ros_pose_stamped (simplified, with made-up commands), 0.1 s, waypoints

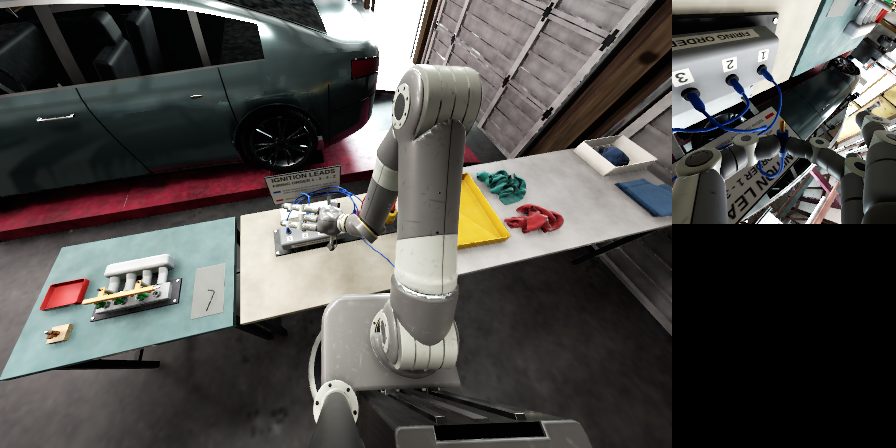R 493 255 945, 46 76 -46, -36 63 68, 5, tips 0 -16 158, 30 95 176, 0 12 159, -30 96 176. Base. Camera 10 155 1653, 54 -2 -84, -3 -100 0
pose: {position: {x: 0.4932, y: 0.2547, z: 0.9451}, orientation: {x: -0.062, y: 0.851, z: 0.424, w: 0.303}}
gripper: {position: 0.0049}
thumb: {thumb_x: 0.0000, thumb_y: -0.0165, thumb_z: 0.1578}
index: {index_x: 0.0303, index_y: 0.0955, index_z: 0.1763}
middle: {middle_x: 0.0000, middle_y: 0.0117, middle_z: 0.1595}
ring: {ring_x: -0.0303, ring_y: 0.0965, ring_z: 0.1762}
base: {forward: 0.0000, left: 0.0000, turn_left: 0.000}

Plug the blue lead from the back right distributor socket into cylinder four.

pose: {position: {x: 0.5086, y: 0.1869, z: 0.9175}, orientation: {x: -0.169, y: 0.797, z: 0.377, w: 0.441}}
gripper: {position: 0.0000}
thumb: {thumb_x: 0.0000, thumb_y: -0.0016, thumb_z: 0.1483}
index: {index_x: 0.0303, index_y: 0.0953, index_z: 0.1765}
middle: {middle_x: 0.0000, middle_y: -0.0114, middle_z: 0.1444}
ring: {ring_x: -0.0303, ring_y: 0.0970, ring_z: 0.1759}
base: {forward: 0.0000, left: 0.0000, turn_left: 0.001}
